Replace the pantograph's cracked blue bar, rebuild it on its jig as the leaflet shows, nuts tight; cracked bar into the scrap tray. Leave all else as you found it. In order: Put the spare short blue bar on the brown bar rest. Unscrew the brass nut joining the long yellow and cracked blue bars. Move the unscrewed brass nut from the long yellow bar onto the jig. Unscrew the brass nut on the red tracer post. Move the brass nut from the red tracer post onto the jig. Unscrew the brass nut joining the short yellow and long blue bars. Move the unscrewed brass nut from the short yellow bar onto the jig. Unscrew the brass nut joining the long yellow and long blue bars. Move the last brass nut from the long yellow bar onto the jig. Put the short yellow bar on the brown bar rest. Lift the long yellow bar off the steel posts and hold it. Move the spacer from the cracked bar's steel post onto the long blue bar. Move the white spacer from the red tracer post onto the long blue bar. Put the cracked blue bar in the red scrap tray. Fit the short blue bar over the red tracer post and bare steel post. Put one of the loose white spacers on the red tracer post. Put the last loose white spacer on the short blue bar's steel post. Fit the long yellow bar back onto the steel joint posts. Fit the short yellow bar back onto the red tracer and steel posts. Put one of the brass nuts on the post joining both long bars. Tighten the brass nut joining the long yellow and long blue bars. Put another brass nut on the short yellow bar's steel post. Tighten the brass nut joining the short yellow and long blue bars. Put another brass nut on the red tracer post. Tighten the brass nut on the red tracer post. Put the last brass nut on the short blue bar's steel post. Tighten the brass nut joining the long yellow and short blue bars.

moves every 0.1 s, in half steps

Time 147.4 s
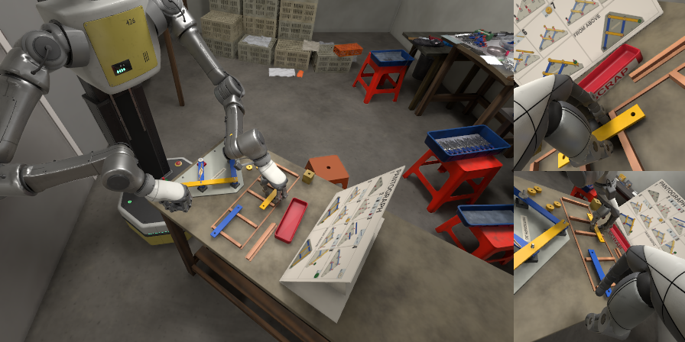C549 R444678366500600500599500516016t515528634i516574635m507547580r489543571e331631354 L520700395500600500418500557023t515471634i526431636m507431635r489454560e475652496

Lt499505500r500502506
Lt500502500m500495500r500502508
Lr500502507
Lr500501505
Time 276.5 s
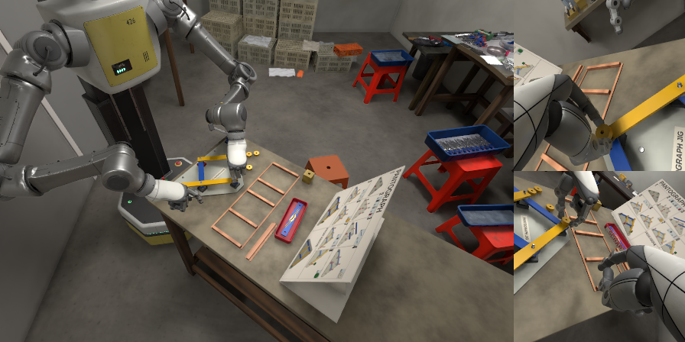C549 R444678366500600500599500516000t527586601i531619631m506544570r489541563e332636357 L485690410500600500490500599008t516466634i517432634m507452568r489454560e488649522

L500498500500552500500t501485496
L499498502499550502500t501485496
L499498502499550502500t501485496
L499498502499550502500t501485495
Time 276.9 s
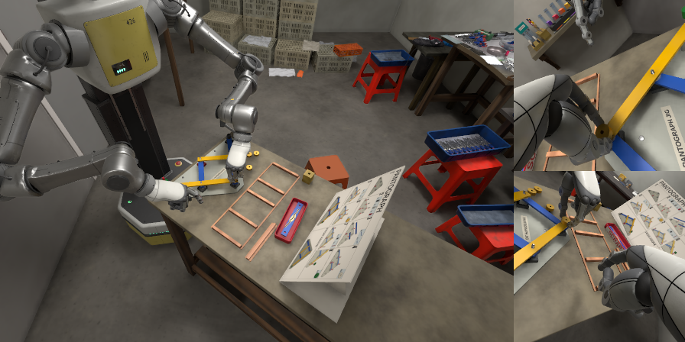C549 R444678366500600500599500516000t527586601i531619631m506544570r489541563e332636357 L485690410500600501527499596008t516466634i517432634m507451568r489453560e495639521

L499498502499552502500t501485495
L499498502499550502500t501485495
L497498501499536502500t501485496
Lt501485496
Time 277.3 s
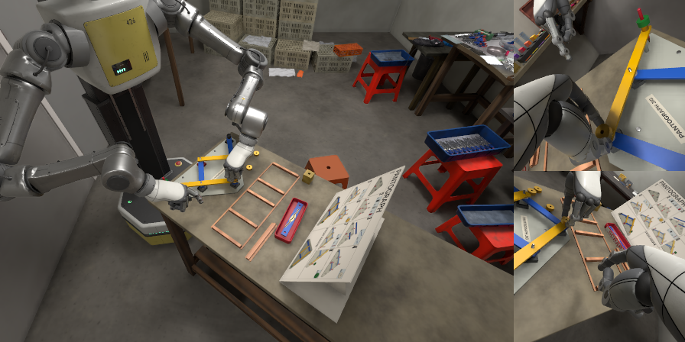C549 R444678366500600500599500516000t527586601i531619631m506544570r489541563e331636357 L485690410500600500557500582008t516466634i517432634m507451568r489453560e498632516

L497498501500504500500t501485496
Lt501485495
Lt500486496i501510497
Lt500494499i501505499
Lt500501500i501500500
Li500499500
L499498502i500499500
Lt500500499i500499500
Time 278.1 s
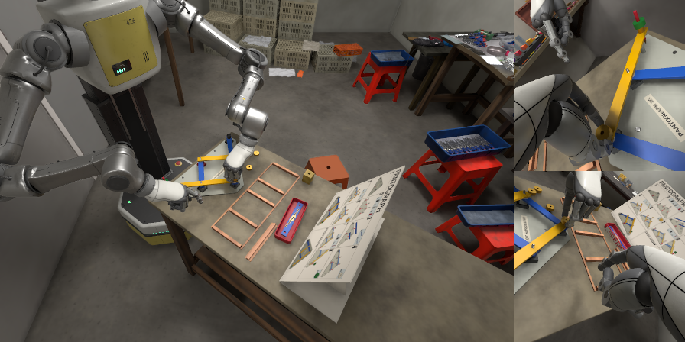C549 R444678366500600500599500516000t527586601i531619631m506544570r489541563e331636357 L485690410500600500558500581011t515469634i517430634m507451568r489453560e498632516

Lt500501500i500498500
Lt500502500i500497500
Lt500502500i500498500
Li500501500
Lt500503500i500499500m500501505r500502504
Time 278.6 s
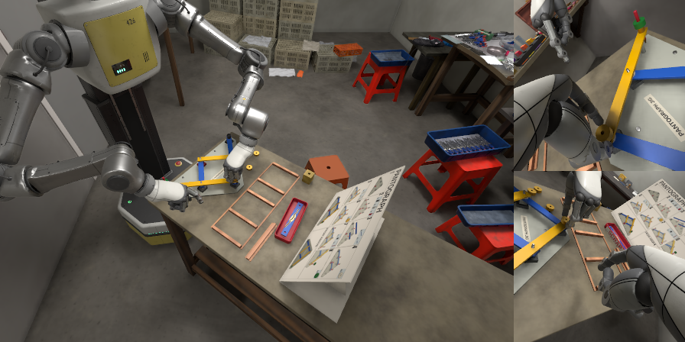C549 R444678366500600500599500516000t527586601i531619631m506544570r489541563e331636357 L485690410500600500558500581015t515471634i517428634m507451568r489453560e498632516

Lm500502508r500501505
Li499497501m500502508r500501506
L499498502500496500500r500501506
L499498502500492500500t500501500m500501503r500501505
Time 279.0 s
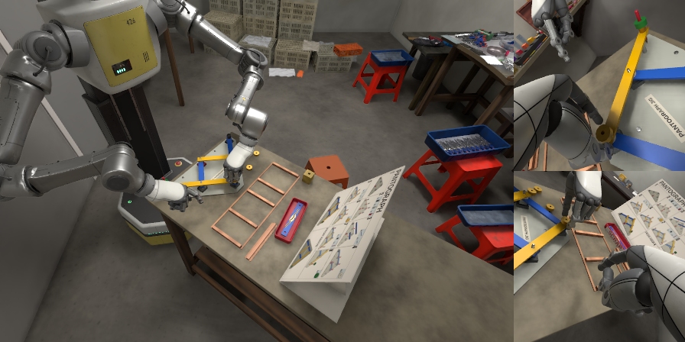C549 R444678366500600500599500516000t527586601i531619631m506544570r489541563e331636357 L485690410500600501557500582017t515473634i516425635m507454576r489455568e498632516

L499500504500484500500m500500502r500502504e501502509
L499500504500474500500m500500502
L501498503498468499500m500499502
L499498502498466499500
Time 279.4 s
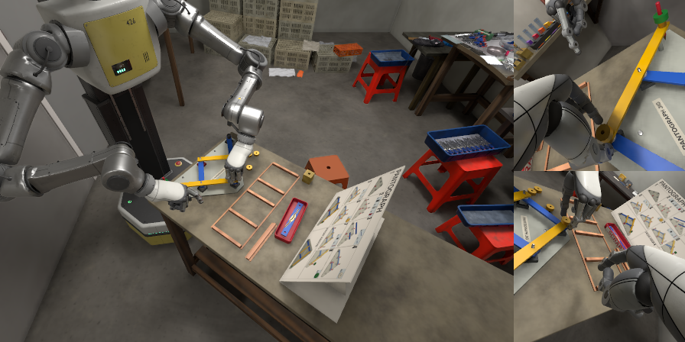C549 R444678366500600500599500516000t527586601i531619631m506544570r489541563e331636357 L485690410500600500540500592018t515473634i516425636m507454579r489457571e498634519

L499498502500466500500m500499502
L499498502500464500500
L499498502498464499500
L499500504498466499500
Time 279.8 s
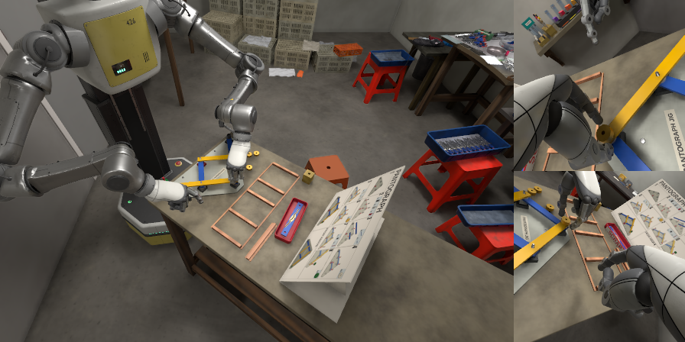C549 R444678366500600500599500516000t527586601i531619631m506544570r489541563e331636357 L485690410499600500514500599018t515474634i516425635m507453580r489457571e495640522

L499500504500466500500
L499498502500464500500
L499498502501464498500
L499498502501464498500
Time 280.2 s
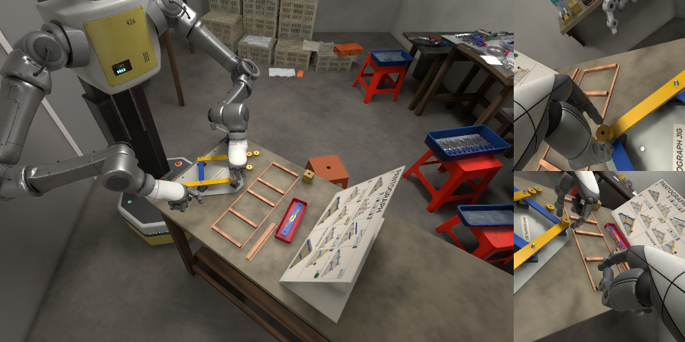C549 R444678366500600500599500516000t527586601i531619631m506544570r489541563e331636357 L485690410499600500487500599018t515474634i516425635m507453580r489457571e490647523

L499500502501466498500
L499500502500466500500
L499498502498466499500
L499498504499468497500
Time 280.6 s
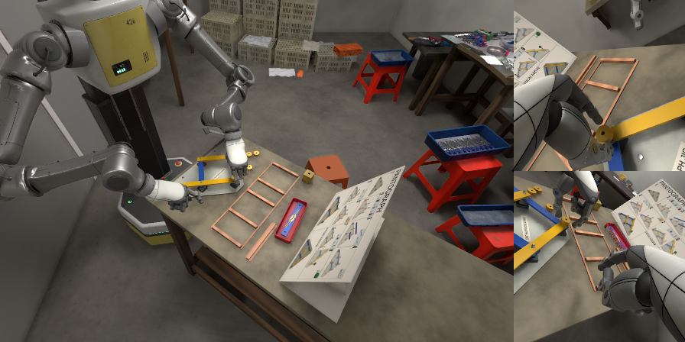C549 R444678366500600500599500516000t527586601i531619631m506544570r489541563e332636357 L485690410499600499463500593018t515474634i516425635m507453580r489457571e485653521

L499498504501476498500
L499500502500484500500
L499500502500490500500
hold
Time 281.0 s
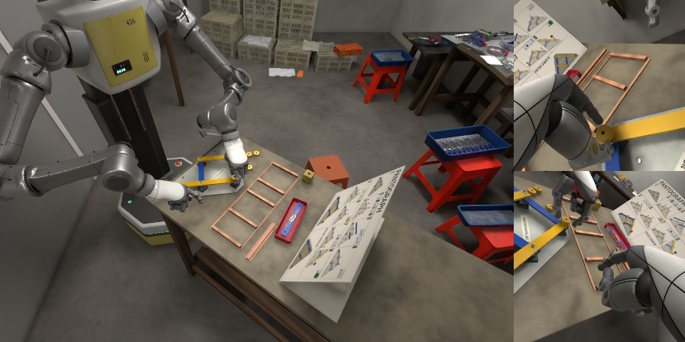C549 R444678366500600500599500516000t527586601i531619631m506544570r489541563e332636357 L485690410499600500452500588018t515474634i516425635m507453580r489457571e481656519

hold
Li500501500
Lt500497500i500505500
Lt500496501
Li500506500
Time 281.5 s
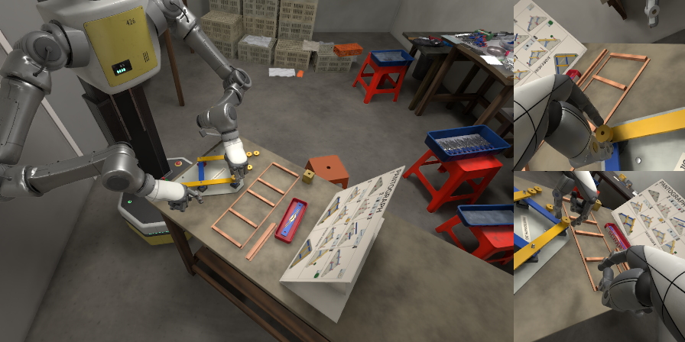C549 R444678366500600500599500516000t527586601i531619631m506544570r489541563e332636357 L485690410500600500452500588013t515471634i516429636m507453580r489457571e481656519

Lt501496500i501506500
Lt501494500i501506500
Lt500496499i500503499
Lt501490497i501509497m500500498r500500499
Lt501484495i502515495m500500496r500500497
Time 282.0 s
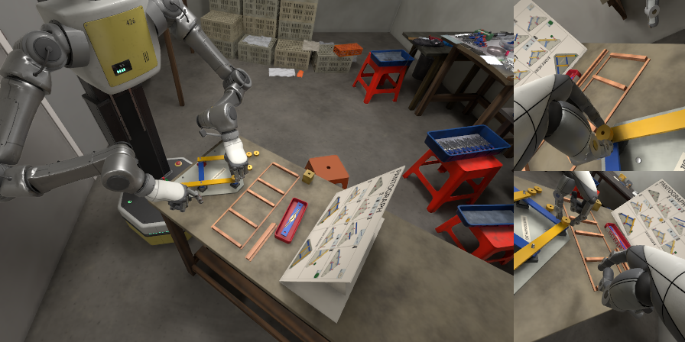C549 R444678366500600500599500516000t527586601i531619631m506544570r489541563e332636357 L485690410500600500452500588010t515469634i516432636m507453579r489457570e481656519

Lt502482494i503517494
Lt502482495i503517494m500500497r500500497
Lt502482495i503517494m500500497r500500497
Lt502482495m500500497r500500497
Lt501482495m500500497r500500497
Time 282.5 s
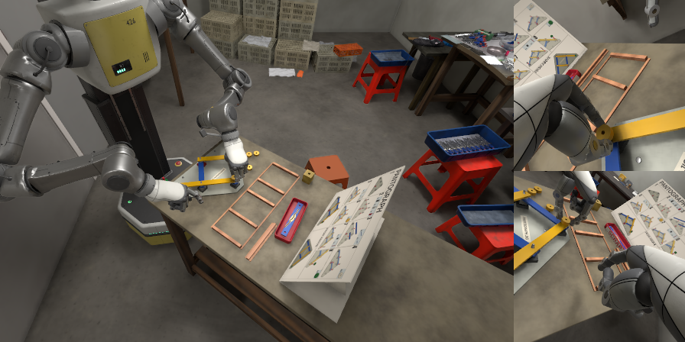C549 R444678366500600500599500516000t527586601i531619631m506544570r489541563e332636357 L485690410500600500452500588009t515468634i517433635m507453574r489457566e481656519

Lt501482495m500500497r500499497
Lt501482495m500500497r500499497
L499498502500512500500t502482495m500500497
L499498502500530500500t502482495m500500497r500499498
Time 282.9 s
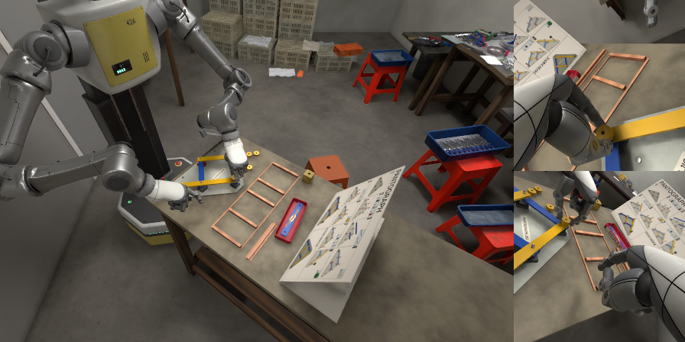C549 R444678366500600500599500516000t527586601i531619631m506544570r489541563e332636357 L485690410500600500453500588009t515468634i517433635m507453571r489456563e482655520

L499498502500540500500t502482495m500499498
L499498502500544500500t502482495m500499498r500499499
L499498502500544500500t501483495i502516495r500498499
L499498502499542502500t501487496i502512496
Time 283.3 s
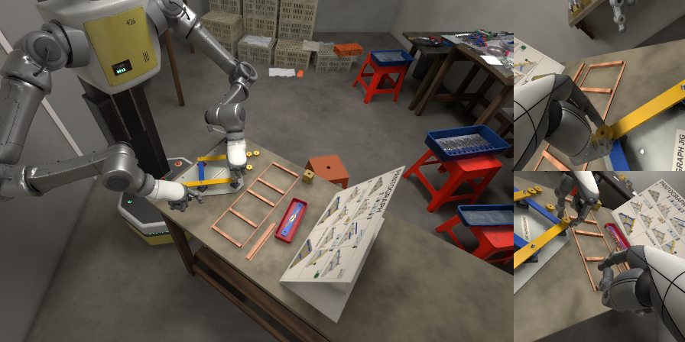C549 R444678366500600500599500516000t527586601i531619631m506544570r489541563e332636357 L485690410500600500485500599009t516468634i517433635m507452568r489454561e489649522

L499498502499542502500t501489497i502510497
L499498504499544502500t501487496i502512496
L501498504500544500500t501490498i501509498e530452493
L499496502500542500500t500491498
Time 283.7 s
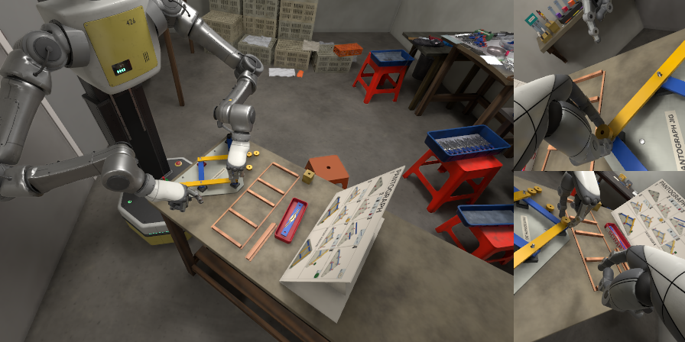C549 R444678366500600500599500516000t527586601i531619631m506544570r489541563e331636357 L485690410500600500517500598009t516467634i516432635m507452568r489453560e495640522

L501496503499530502500t500493499i501509498
Lt501492498i502511497
L499498502500502500500t501490497i502512496
Lt501488497i502514496
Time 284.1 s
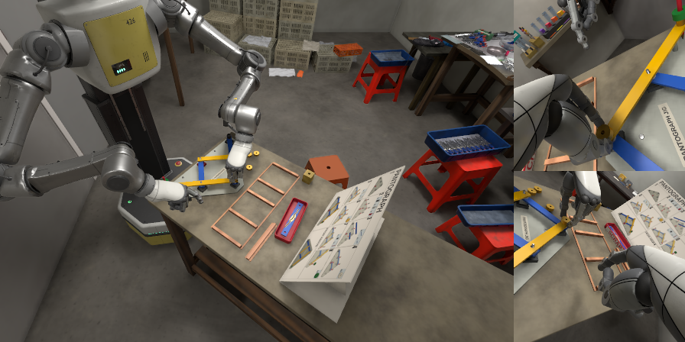C549 R444678366500600500599500516000t527586601i531619631m506544570r489541563e331635357 L485690410500600500530500595009t516468634i516432636m507452568r489453560e497636521

Lt501486496i503515495
Lt501486496
Lt500494498i501507498
Lt500501500i499500500
Li500499500
Lt500501500i500499500
Lt500501500i500499500
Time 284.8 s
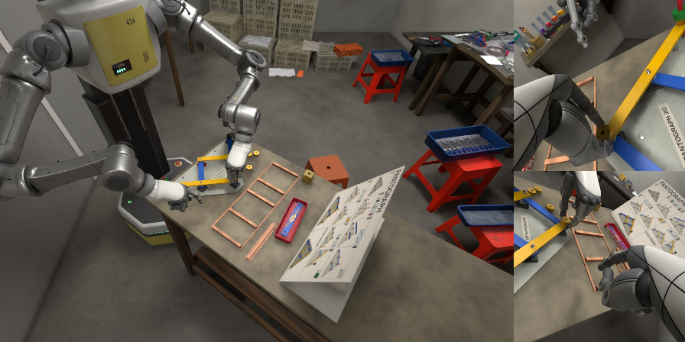C549 R444678366500600500599500516000t527586601i531619631m506544570r489541563e331635357 L485690410500600500530500595012t515470634i516431636m507452568r489453560e497636521

Lt500502500i500498500
Lt499505500i500494500m500500502r500501502
Lt499506500i500493500r500502505
Lt500504500m500502508r500501506
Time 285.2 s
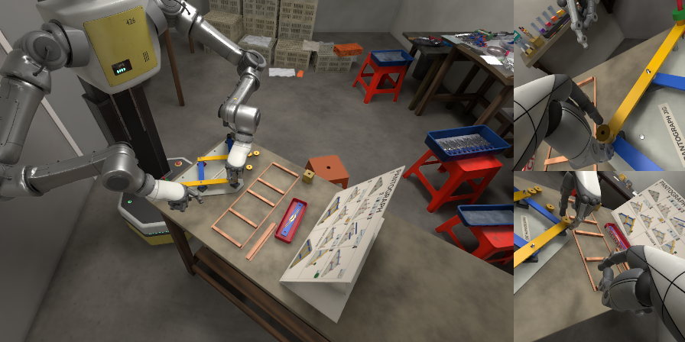C549 R444678366500600500599500516000t527586601i531619631m506544570r489541563e331635357 L485690410500600500530500595020t514475634i516424636m507452570r489455564e497636521

Lm499502508r500501506
Lm499501508r500501505
Lm499499505r500502504
Lm500500502r500501503
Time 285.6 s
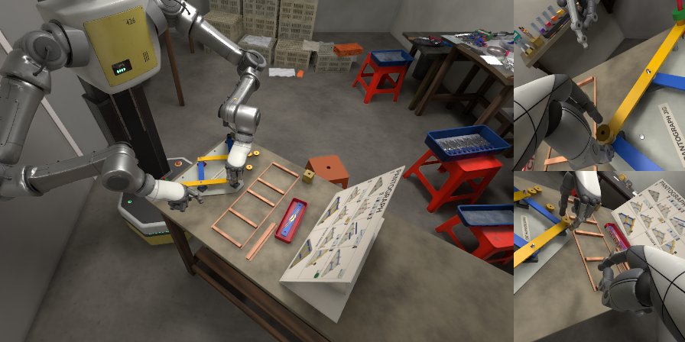C549 R444678366500600500599500516000t527586601i531619631m506544570r489541563e331635357 L485690410500600500530500595021t514475634i516423636m506453579r489456570e497636521

Lm500499502
L499488504
L499474504
L509468518500492500500
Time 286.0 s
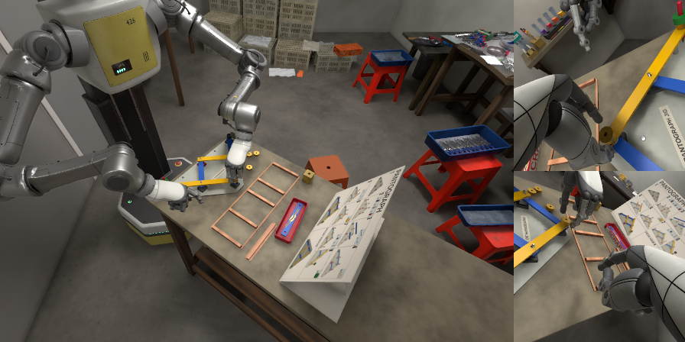C549 R444678366500600500599500516000t527586601i531619631m506544570r489541563e331635357 L485686410500600500530500596021t514475634i516423636m507453580r489456571e498635521

L521470539500480500500
L530480556500472500500
L533492566500468500500
R504498514 L535498567500466500500
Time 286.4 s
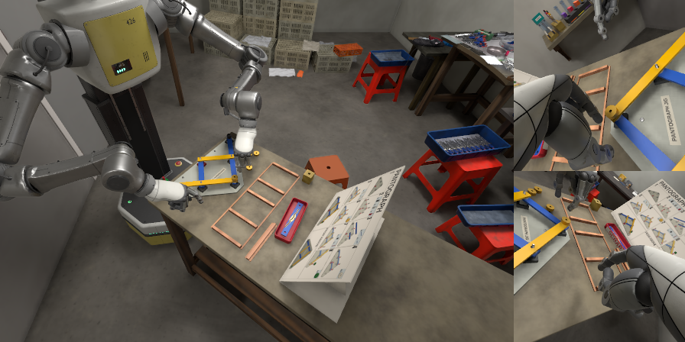C549 R444678366500600500599500516000t527586601i531619631m506544570r489541563e331635357 L491683422500600500509500600021t514475634i516423636m507453580r489456571e498636533

R511500529 L533500566500466500500
R523502552 L531506563500468500500
R533502577 L529514558500470500500
R540504594 L521524539500480500500
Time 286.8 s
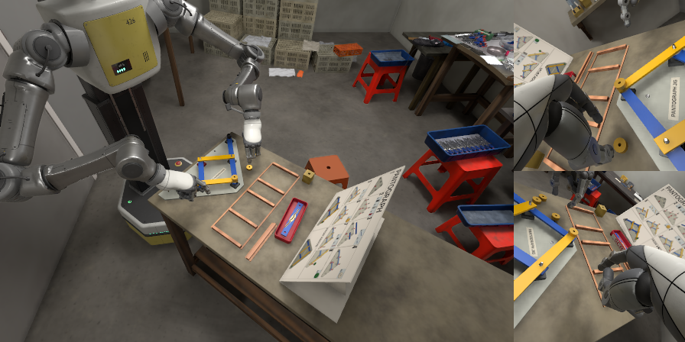C549 R449679379500600500599500516000t527586601i531619631m506544570r489541563e337641359 L498685434500600500486500599021t514475634i516423636m507453580r489456571e496640546

R542504601 L509530518500492500500
R543504603 L501524504
R543504603
R542502601
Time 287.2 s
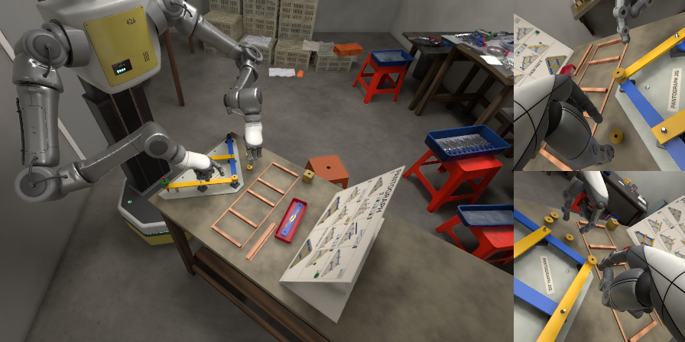C549 R459680401500600500599500516000t527586601i531619631m506544570r489541563e352650366 L499689435499600500484500599021t514475634i516423636m507453580r489456571e494642548

R539502596
R531502576
R520502553
R509500528
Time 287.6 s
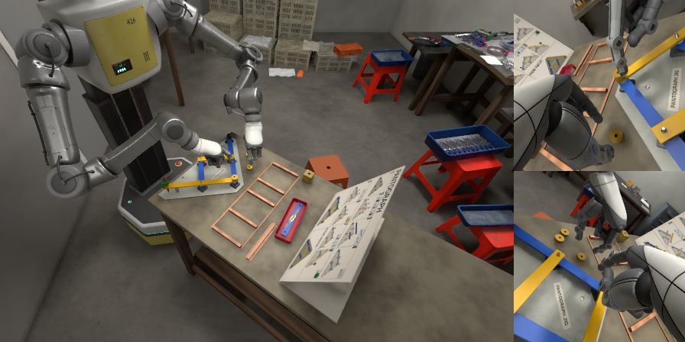C549 R466681415500600500599500516000t527586601i531619631m506544570r489541563e364656374 L499689435500600500484500599021t514475634i516423636m507453580r489456571e494642548

L498498499
R497498501
hold
hold
L498508499
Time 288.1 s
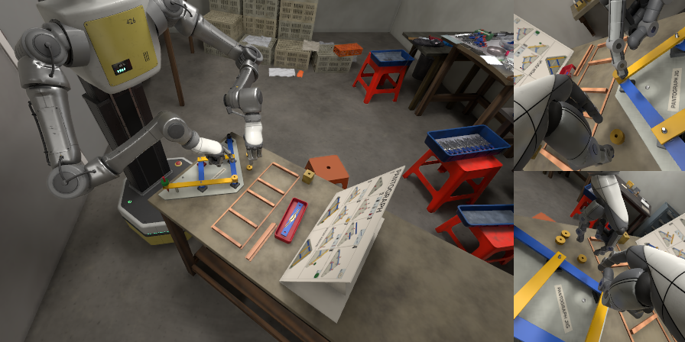C549 R466681416500600500599500516000t527586601i531619631m506544570r489541563e365657375 L499690435500600500484500599021t514475634i516423636m507453580r489456571e494642548

L495520496501498498500
L494534492
L495544490
L496542492
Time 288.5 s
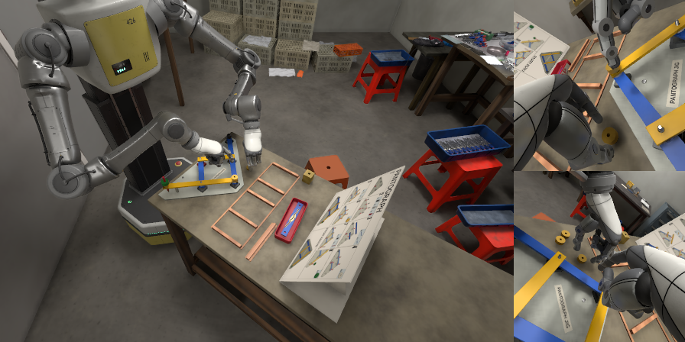C549 R466681416500600500599500516000t527586601i531619631m506544570r489541563e365657375 L498698433500600500483500599021t514475634i516423636m507453580r489456571e491646546

R499500502 L497530497
L497516501
hold
hold
Lt500499500i500502500
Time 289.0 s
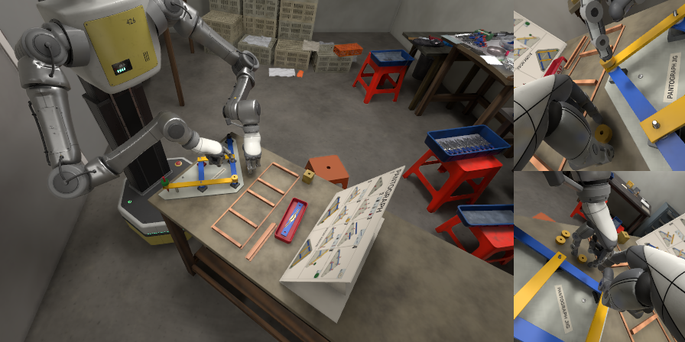C549 R466681416500600500599500516000t527586601i531619631m506544570r489541563e365657375 L498701433500600500483500599021t514475634i516423636m507453580r489456571e489648546

Lt501496500i500505500
Lt501495500i500506500
Lt501495500i500507499
Lt501496500i500507499
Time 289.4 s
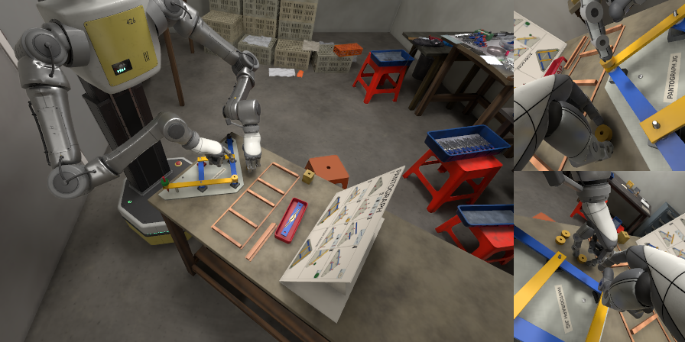C549 R466681416500600500599500516000t527586601i531619631m506544570r489541563e365657375 L498701433500600500483500599014t515471634i517428636m507453580r489456571e489648546

Lt501496500i500506500
hold
Lt500499499i500501499
Lt500494498i500505498m500500498r500500499
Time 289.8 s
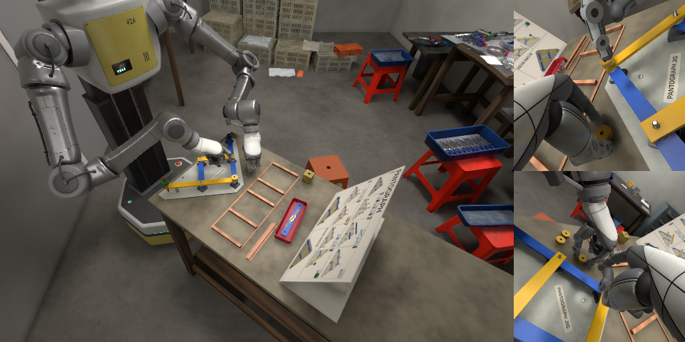C549 R466681416500600500599500516000t527586601i531619631m506544570r489541563e365657375 L498701433500600500483500599011t515469634i517432635m507453580r489456571e489648546

Lt501490497i502509497m500500496r500500497
Lt501489497i502510497
Lt501489497m500500497r500500497
Lt501490498m500500497r500500497
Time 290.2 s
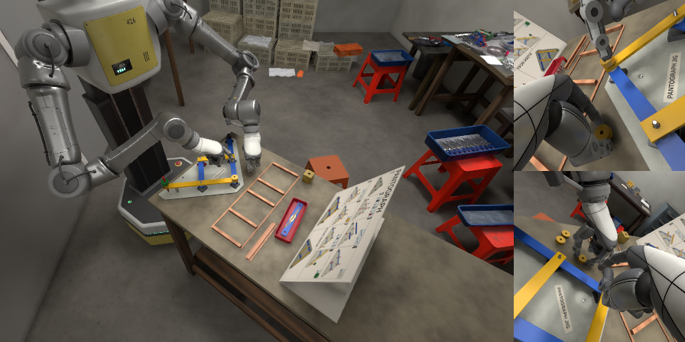C549 R466681416500600500599500516000t527586601i531619631m506544570r489541563e365657375 L498701433500600500483500599009t516468633i517433635m507452576r489456567e489648546

Lt501490498m500500497r500500497
Lt501490498m500500497r500500497
Lt501490497m500500497r500499497
Lt501490497m500500497r500499497
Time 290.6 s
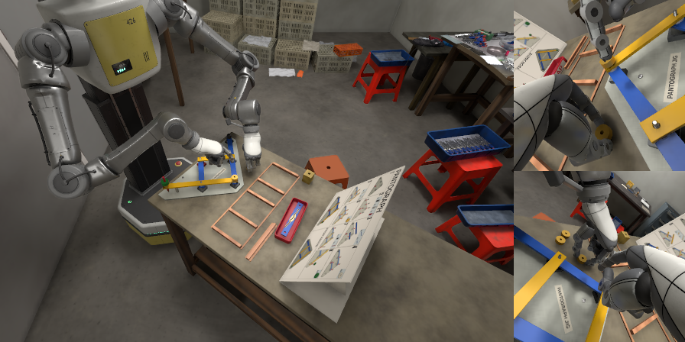C549 R466681416500600500599500516000t527586601i531619631m506544570r489541563e365657375 L498701433500600500483500599009t516468634i517433635m507452572r489456564e489648546

hold
Lt501490497m500500497r500499498
L498498499
hold
Lt501490498m500499499r499499499
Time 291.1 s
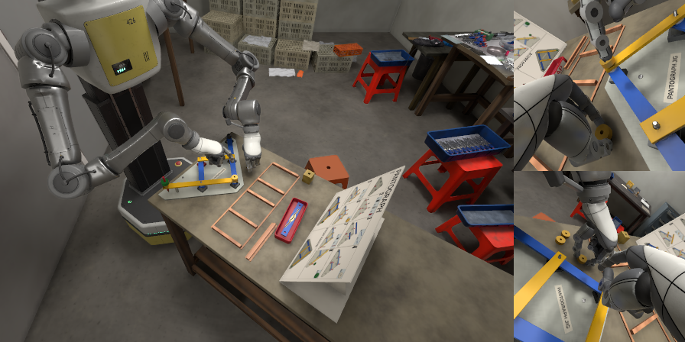C549 R466681416500600500599500516000t527586601i531619631m506544570r489541563e365657375 L498701433500600500483500599009t516468633i517433635m507452569r489455561e489648546

hold
R497502501 L497494501
R498514499 L497482501
R498528499 L500464500
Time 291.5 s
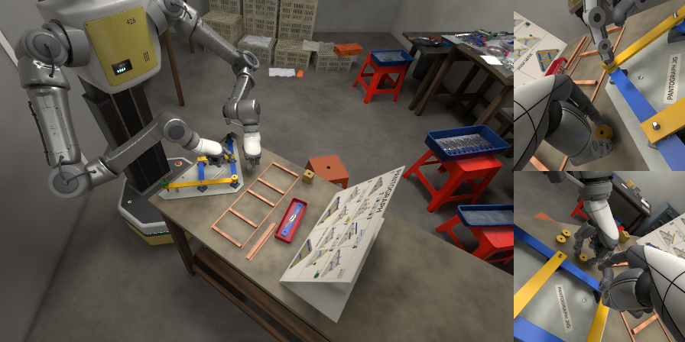C549 R466682416500600500599500516000t527586601i531619631m506544570r489541563e365657375 L498700433500600500483500599009t516468634i517433635m507451568r488454560e490648546

R497544501 L500442500
R497554501 L492428506e527464503
R497550501 L469432517
R497538501 L448446529
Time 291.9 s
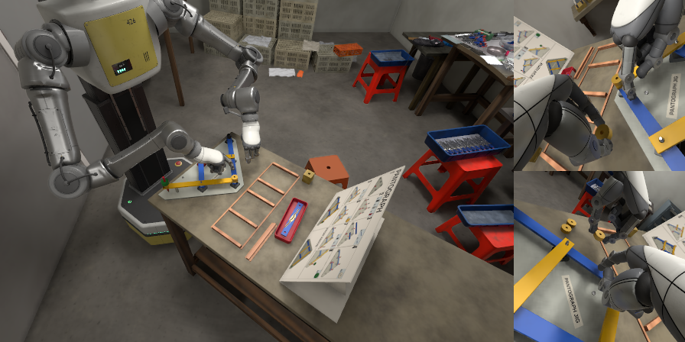C549 R466693416500600500599500516000t527586601i531619631m506544570r489541563e362661378 L495687434501600500483500599009t516468634i517433635m507451568r488454560e494642547

R497528501 L437470538
R497522501i500499501 L437488538
L452498528501502503500
R500518500 L471500518
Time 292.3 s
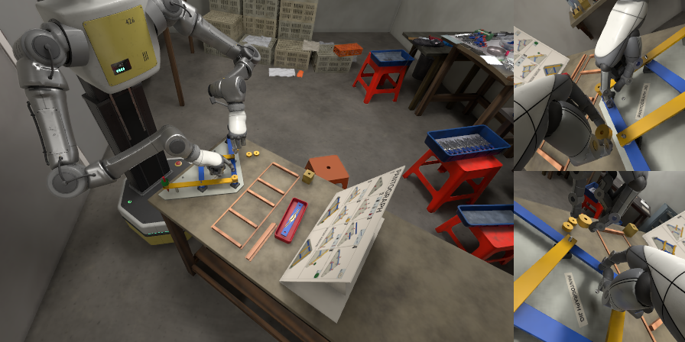C549 R466695416504600501599496516000t527586601i531620630m506544570r489541563e359663379 L483682442501600500484500599009t516468634i517433635m507451568r488454560e492644553

hold
Ri500497501 L497500503
hold
hold
Ri500497502
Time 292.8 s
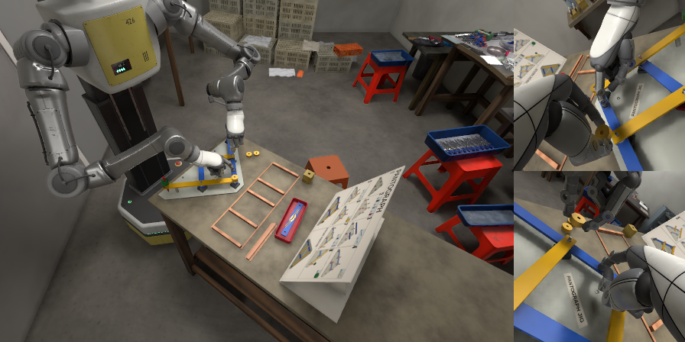C549 R466695416505600501599495516000t527586601i531620630m506544570r489541563e359663380 L481683443500600500484500599009t516468634i517433635m507451568r488454560e491644554

hold
Ri500496502 L502500501
Ri500497501
hold
Ri500496501
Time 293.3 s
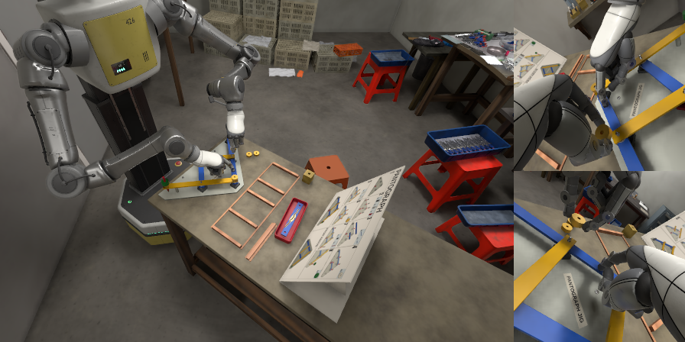C549 R466695416505600502599495516000t527586601i531619631m506544570r489541563e358663380 L482683443500600500484500599009t516468634i517433635m507451568r488454560e491644554

hold
hold
L495506496
L490514492
Ri499496502 L488520492
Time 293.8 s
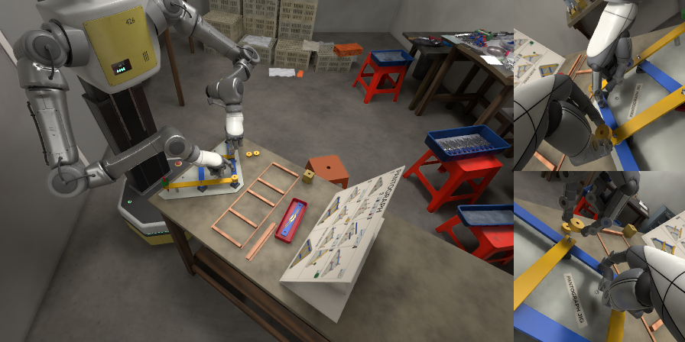C549 R466695416505600501599495516000t527586601i531619630m506544570r489541563e359663380 L481684442500600500484500599009t516468634i517433635m507451568r488454560e490646553

Ri499495502 L491520495
L497514497
Ri499495502
hold
Ri500495503
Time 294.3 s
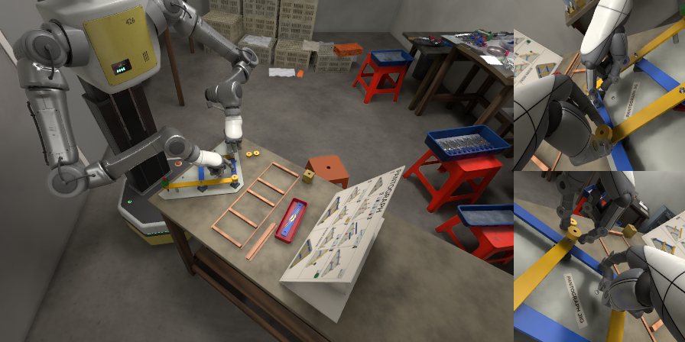C549 R466695416505600502599495517000t527586601i531619631m506544570r489541563e359663380 L480687441500600500484500599009t516468634i517433635m507451568r488454560e489648552

hold
L499500502
Ri500497501 L499504502
Ri500496501 L499508502
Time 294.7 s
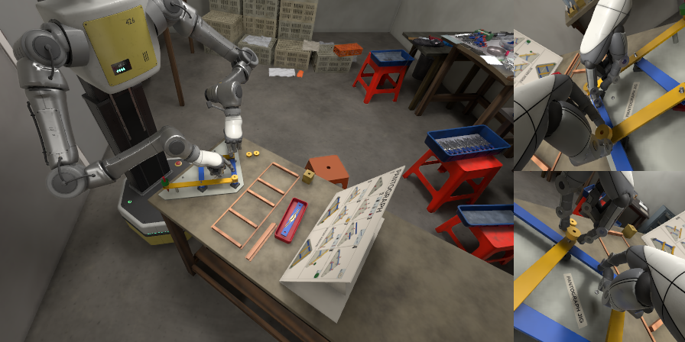C549 R466695416505600502599495516000t527586601i531619632m506544570r489541563e359663380 L479688441500600500484500599009t516468634i517433635m507451568r488454560e489648552

L499508502
L499506502
Ri499495502
hold
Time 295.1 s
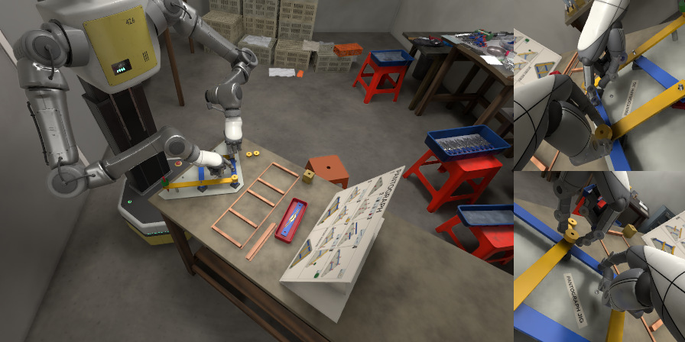C549 R466695416505600502599495517000t527586601i531619631m506544570r489541563e359663380 L479689441500600500484500599009t516468634i517432635m507451568r488454560e488648553

hold
Lt501494498i500507498
Lt500499500i500502500
Ri500495501 Lt500501500i500499500
hold
Lt500501500i500499500
Ri499494502 Lt500501500i500499500
Lt499503500i500496500
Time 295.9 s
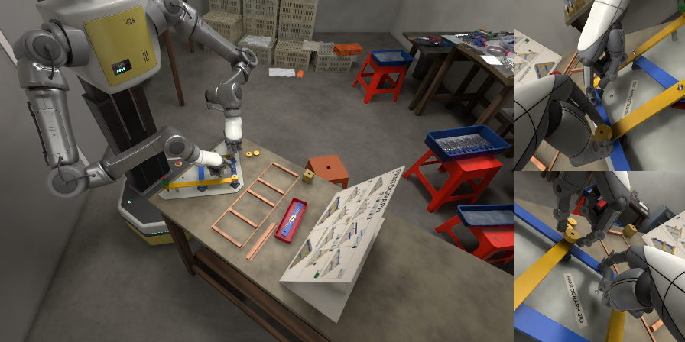C549 R466695416505600502599495516000t527586601i531619630m506544570r489541563e359663380 L479689441500600500484500599012t515470634i517430635m507451568r488454560e488648553

Ri499493503 Lt499507500i500492500m500501504r500502504
Lt498510500i499489500m500501506r501503507
Lt498511500i499488500m500500506r501503507
Lt498511500i499489500m500500507r500501506
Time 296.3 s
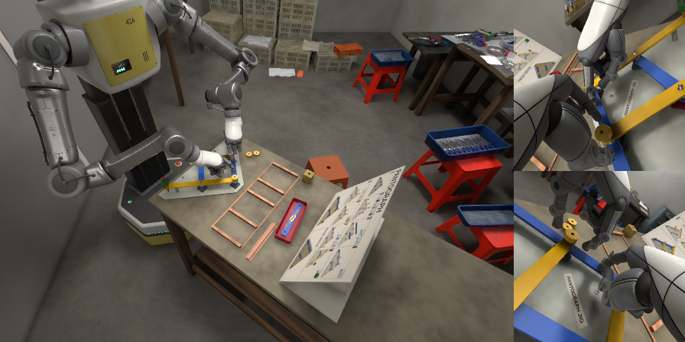C549 R466695416505600502599495516000t527586601i531619631m506544570r489541563e359663380 L479689441500600500484500599030t513481634i516417635m507452574r489457567e488648553

Lm500500506r500500504
Li500496500m500501505
hold
Lt500501500r500500501
Ri499493503
hold
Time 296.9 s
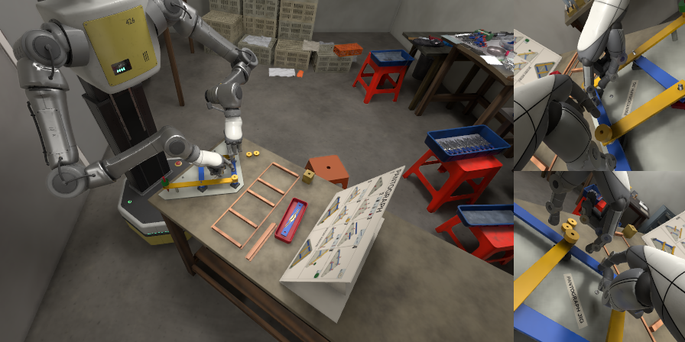C549 R466695416505600502599495516000t527586601i531619631m506544570r489541563e359663380 L479689441500600500484500599038t512487634i516411635m507453580r489457571e488648553

hold
L501500504
L500500506
Ri500493502 L500500506
L498500506
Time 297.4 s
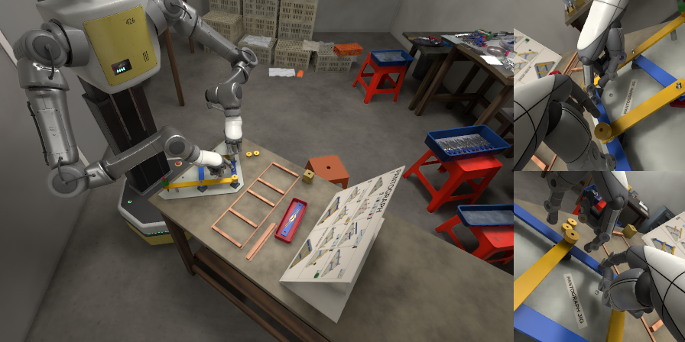C549 R466695416505600502599495516000t527586601i531619631m506544570r489541563e359663380 L479689442500600500484500599038t512487634i516411635m507453580r489457571e488648554

L497500508
L497500508
L500500506
L500502506
